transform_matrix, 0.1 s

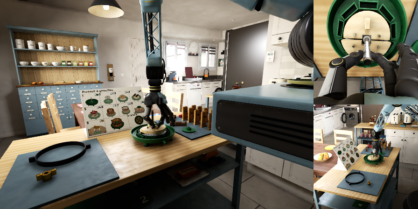R 665 6 92, 1 0 -100, -15 -99 -1, 7, tips 0 -16 175, 30 95 176, 0 14 177, -30 94 176. Camera 8 475 360, 79 -58 -19, -59 -81 -2
matrix: 0.988 -0.151 0.013 0.665 -0.151 -0.989 0.005 0.006 0.012 -0.006 -1.000 0.092; gripper: 0.007; thumb: 0.000 -0.016 0.175; index: 0.030 0.095 0.176; middle: 0.000 0.014 0.177; ring: -0.030 0.094 0.176

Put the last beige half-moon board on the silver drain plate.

matrix: 0.988 -0.152 0.014 0.665 -0.152 -0.988 0.004 0.006 0.013 -0.006 -1.000 0.090; gripper: 0.000; thumb: 0.000 0.012 0.160; middle: 0.000 -0.030 0.149
